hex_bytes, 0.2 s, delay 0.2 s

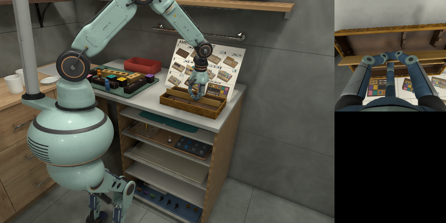R 163 495 1019, -1 100 5, -46 -5 89, 1, tips 0 -6 146, 6 3 146, -10 6 147. Base. Camera 1390, 1 50 87, 100 -2 0

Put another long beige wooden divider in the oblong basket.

8148168128187F67FEFFF800800800800800800800800800800800800
